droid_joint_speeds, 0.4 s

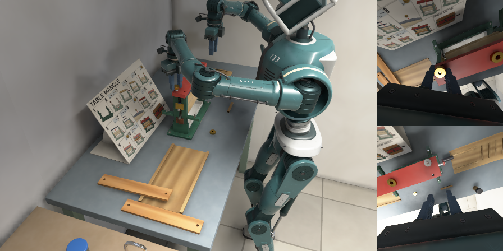R joints 97 71 -73 126 -74 108 77, 336 -289 306, 0 0 -100, -34 -94 0, 32. L joints 95 2 -85 71 -87 96 -162, 485 -50 253, 1 0 -100, -78 -62 -1, 26. Torso joints 480. Base. Camera 350 1136 952, 5 -79 -61, -100 -7 0

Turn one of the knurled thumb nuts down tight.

[0.00, 0.00, 0.00, 0.00, 0.00, 0.00, 0.00, 0.71, 0.00, 0.00, 0.00, -0.02, 0.00, 0.00, -0.04, 0.66, 0.000, 0.000, 0.000, 0.000]
